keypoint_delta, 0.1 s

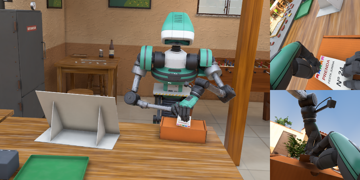R 311 571 1610, 13 28 -95, -19 -94 -30, 0, tips 15 38 124, 21 47 125, 4 53 125, -13 54 121, -28 49 109. L 291 563 1522, 0 100 -1, 81 1 58, 0, tips 14 -39 124, 22 -48 125, 5 -49 125, -12 -51 122, -27 -53 109. Base. Camera 1461, 1 26 97, 100 -4 0

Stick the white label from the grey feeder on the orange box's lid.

R507502501490500498489500498t503508497i499496498m500499500r500500500l500500500 L500500500504500502496500497t501496499i500499500m500500500r500499500l500500500 B500500500
